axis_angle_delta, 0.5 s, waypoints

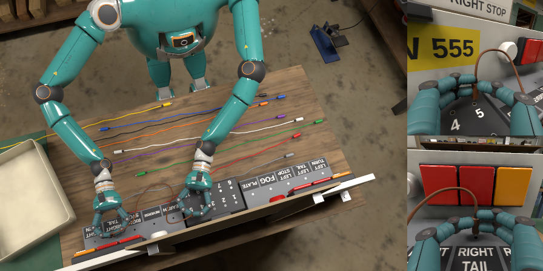R 759 -390 77, 100 -2 0, -2 -100 8, 4, tips 0 -10 128, 12 10 129, -12 12 130. L 768 -136 82, 89 -46 -2, -46 -89 -2, 3, tips 0 12 130, 12 -8 131, -12 -10 131. Base. Camera 879 -145 1110, -33 11 -94, 29 96 1

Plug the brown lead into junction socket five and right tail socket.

right position: 0.0 0.0 -2.0; gripper: 0.0; thumb: 0.0 1.7 -1.1; index: 0.0 -1.3 -0.8; middle: 0.0 -1.6 -0.9
left position: -0.1 0.1 -2.2; rotation: 0.49 0.87 0.02 2.3; gripper: 0.0; thumb: 0.0 -2.0 -1.5; index: 0.0 1.6 -1.0; middle: 0.0 1.8 -1.1
base: -0.1 0.0 0.0
